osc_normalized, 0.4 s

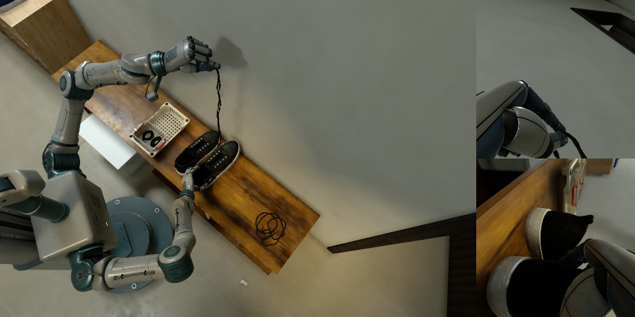R 517 44 482, 78 17 -60, -21 98 1, 72, tips 12 8 122, 21 94 122, 3 96 123, -15 84 119, -28 87 105. L 649 100 1185, 87 -32 -38, -36 13 -93, 0, tips 15 -42 123, 19 -50 119, 6 -34 72, -8 -29 64, -17 -31 57. Camera 466 -383 1849, 18 31 -94, 91 -42 4

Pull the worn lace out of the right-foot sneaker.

[0.000, 0.000, 0.000, 0.000, 0.000, 0.000, -0.23, 0.000, 0.000, 0.000, 0.000, 0.000, 0.000, 0.000, 0.000, 0.000, 0.000, 0.000, 0.000, 0.000, 0.000, 0.000, 0.000, 0.000, 0.000, 0.000, 0.000, 0.000, 1.00, 0.000, 0.000, 0.000, 0.000, 0.000, 0.000, 0.000, 0.000, 0.000, 0.000, 0.000, 0.000, 0.000, 0.000, 0.000]
